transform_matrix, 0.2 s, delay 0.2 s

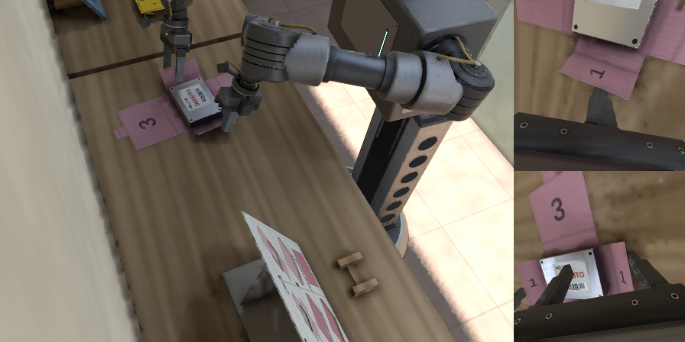R 547 -268 64, 23 36 -91, 17 -93 -32, 86. L 458 -40 50, 38 7 -92, -91 -16 -39, 0. Base. Camera 690 766 1062, -22 -52 -82, -95 32 4
right matrix: 0.958 0.166 0.233 0.547 0.075 -0.932 0.356 -0.268 0.276 -0.323 -0.905 0.064; gripper: 0.086
left matrix: 0.179 -0.907 0.382 0.458 -0.984 -0.165 0.070 -0.040 0.000 -0.388 -0.921 0.050; gripper: 0.000
base: 0.000 0.000 0.000

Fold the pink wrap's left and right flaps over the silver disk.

right matrix: 0.959 0.167 0.231 0.541 0.076 -0.931 0.358 -0.234 0.275 -0.326 -0.905 0.088
left matrix: 0.178 -0.898 0.402 0.464 -0.971 -0.228 -0.079 -0.074 0.162 -0.376 -0.912 0.073
